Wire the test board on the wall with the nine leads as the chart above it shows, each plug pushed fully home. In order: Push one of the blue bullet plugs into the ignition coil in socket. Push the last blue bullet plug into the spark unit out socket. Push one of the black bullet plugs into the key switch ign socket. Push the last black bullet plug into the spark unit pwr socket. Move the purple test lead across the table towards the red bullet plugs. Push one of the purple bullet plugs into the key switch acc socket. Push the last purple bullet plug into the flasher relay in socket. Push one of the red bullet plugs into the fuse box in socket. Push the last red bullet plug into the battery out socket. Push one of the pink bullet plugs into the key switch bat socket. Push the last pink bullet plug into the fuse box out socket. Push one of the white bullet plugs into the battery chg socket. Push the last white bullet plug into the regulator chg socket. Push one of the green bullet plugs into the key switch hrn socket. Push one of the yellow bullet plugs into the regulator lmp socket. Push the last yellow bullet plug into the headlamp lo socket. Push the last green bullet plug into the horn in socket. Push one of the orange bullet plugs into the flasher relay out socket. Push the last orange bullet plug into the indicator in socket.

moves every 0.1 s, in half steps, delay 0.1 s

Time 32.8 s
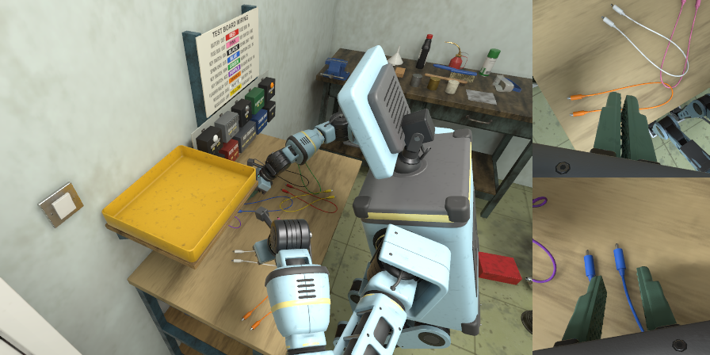C542 R480734476438578494490500600025e579675518 L503682367482590540592500539003e527659274

R482528495
R475538494501500497500
R473540495
R476534496
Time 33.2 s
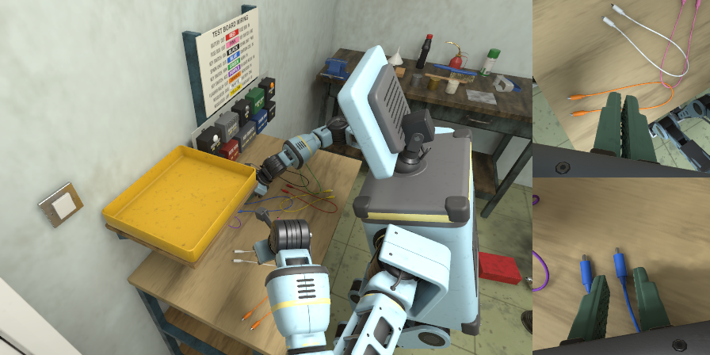C542 R475740475439579494490500600025e576678515 L503682367482590540592500539003e527659274

R482526497
R486518500
R487514499501500502475
hold
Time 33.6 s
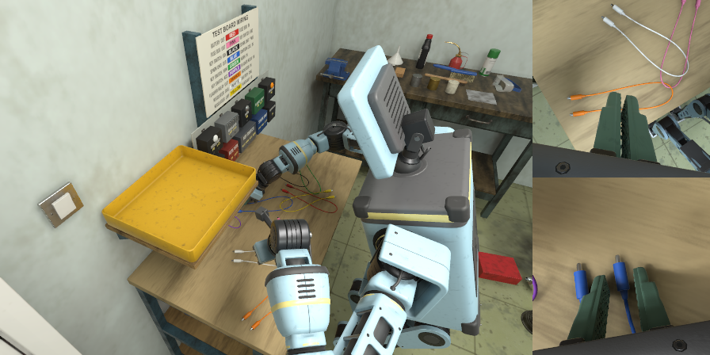C542 R471746474439579494490500600018e572682510 L503682367482590540592500539003e527659274

hold
hold
R502496499
R505476497
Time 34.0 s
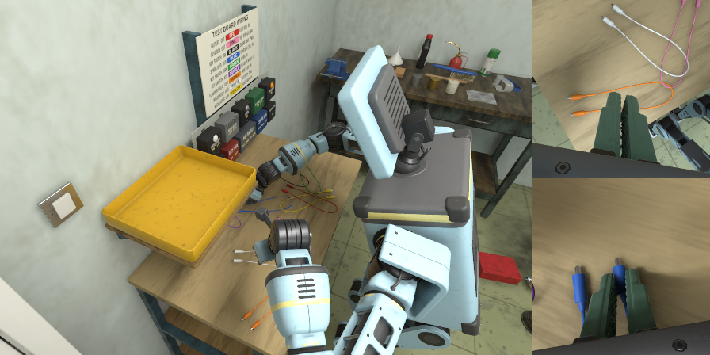C542 R471746474439579494490500600011e572682510 L503682367482590540592500539003e527659274

R510446496500502500500e505466516
R514412503499504503500e512448526
R518388510498508504500e518442531
R517376515499512506500e521440529
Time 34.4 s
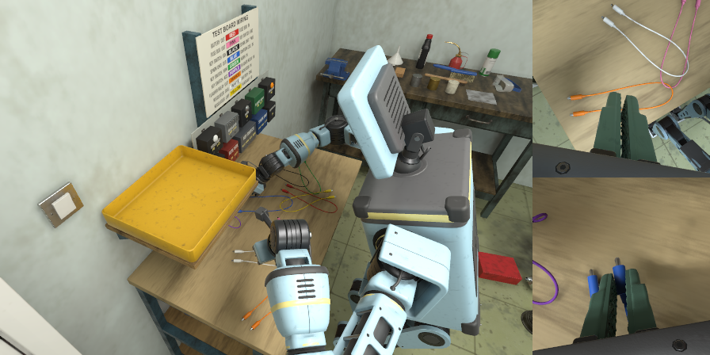C542 R474729475437578496494500600011e575673515 L503682367483590540592500539003e527659274

R515374519500514507500e520440525
R512372523500516507500e520440520
R513376525500516507500e521444518
R513374525501516509500e521444515
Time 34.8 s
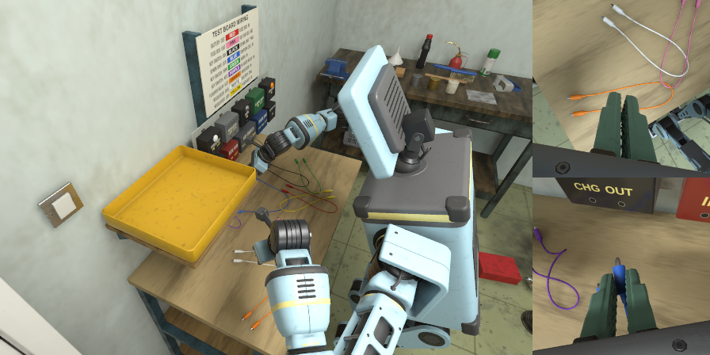C542 R477705479433575502503500600011e578663519 L503682367483590540592500539003e527659274

R514376526501518509500e517440508
R516376525501518509500e519444507
R516374525501518509500e514442500
R514376526501518509500e515440498
